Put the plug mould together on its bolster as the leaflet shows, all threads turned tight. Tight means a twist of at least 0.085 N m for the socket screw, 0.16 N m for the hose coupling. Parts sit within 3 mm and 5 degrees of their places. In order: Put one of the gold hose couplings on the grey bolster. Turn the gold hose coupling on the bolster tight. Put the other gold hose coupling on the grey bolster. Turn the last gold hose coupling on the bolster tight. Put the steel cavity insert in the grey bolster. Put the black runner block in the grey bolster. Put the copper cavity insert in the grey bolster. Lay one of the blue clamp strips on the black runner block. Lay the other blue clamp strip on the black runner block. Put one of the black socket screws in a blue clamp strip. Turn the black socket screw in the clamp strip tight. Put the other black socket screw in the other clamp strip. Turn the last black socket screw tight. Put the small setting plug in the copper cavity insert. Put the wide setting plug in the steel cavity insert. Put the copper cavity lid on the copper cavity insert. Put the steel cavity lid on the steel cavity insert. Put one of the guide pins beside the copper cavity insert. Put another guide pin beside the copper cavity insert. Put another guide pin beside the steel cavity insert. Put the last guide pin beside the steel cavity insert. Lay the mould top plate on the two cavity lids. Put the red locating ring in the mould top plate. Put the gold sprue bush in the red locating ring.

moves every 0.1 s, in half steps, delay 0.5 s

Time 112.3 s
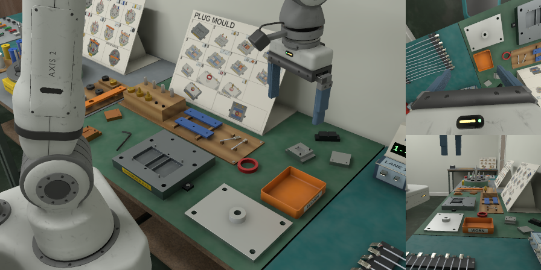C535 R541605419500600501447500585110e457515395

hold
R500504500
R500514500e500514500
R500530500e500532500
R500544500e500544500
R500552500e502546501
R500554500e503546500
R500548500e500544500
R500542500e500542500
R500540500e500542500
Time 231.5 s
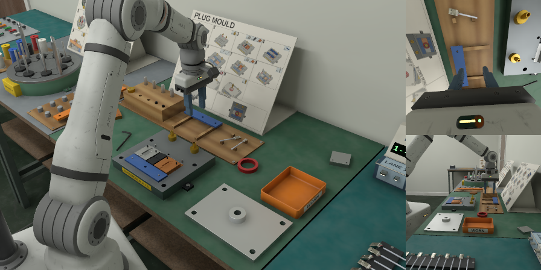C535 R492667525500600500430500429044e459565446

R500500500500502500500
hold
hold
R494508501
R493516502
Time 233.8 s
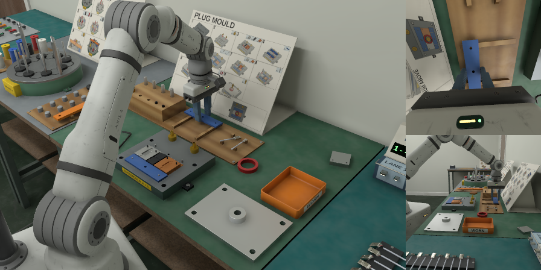C535 R495679533500600501429500429032e464576457

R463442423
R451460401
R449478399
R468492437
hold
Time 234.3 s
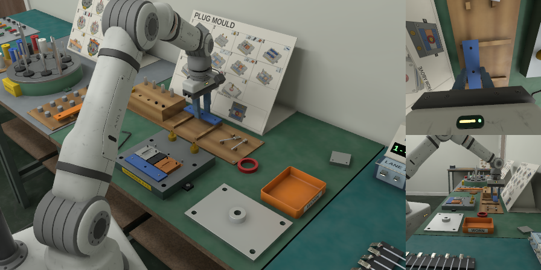C535 R494674531500600501429500429032e463573454

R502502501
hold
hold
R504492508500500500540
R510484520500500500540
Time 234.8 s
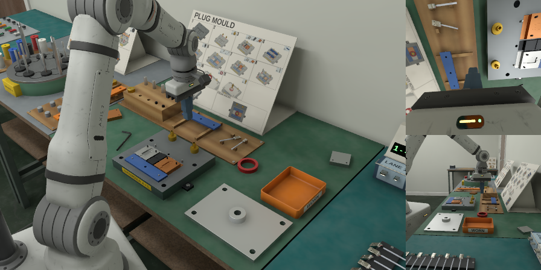C535 R484665510500600501429501429000e455558436

R521486544500500500540
R532498566500500500540
R540516582
R540528582
R530542562
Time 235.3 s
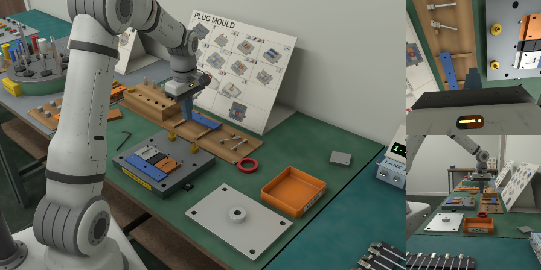C535 R485665510500600501429500429000e455558437

R519548538
R508540516
R501528506
R500514500
hold
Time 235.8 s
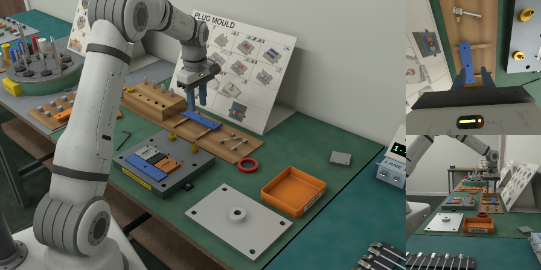C535 R492666527500600500429500429040e461568449

hold
hold
R495506491500498500500
R490512484
R491516485
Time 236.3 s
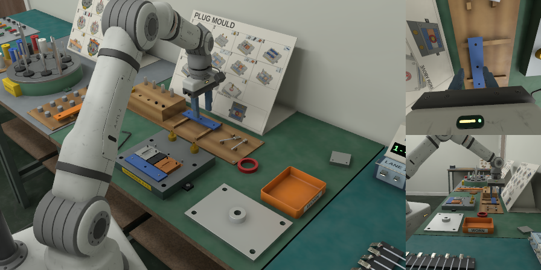C535 R495675532500600501429501429044e463574455

R495518494
hold
R500504500
hold
hold
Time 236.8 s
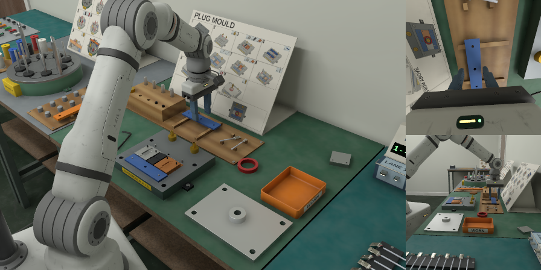C535 R494677530500600501430501429044e463574455

R500500500500500500460
R500500500500500500460
R500500500500500500460
hold
R500498500500500500466
hold
R500496500
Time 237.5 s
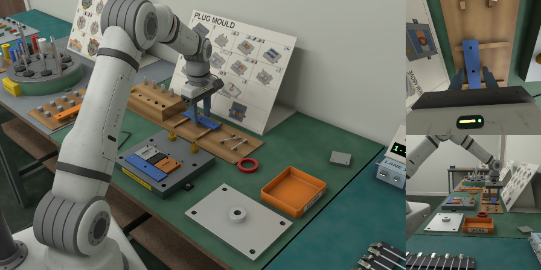C535 R493679530500600501430501429044e463574455

R500482497
R496466492
R485448471
R473442443
R460448415
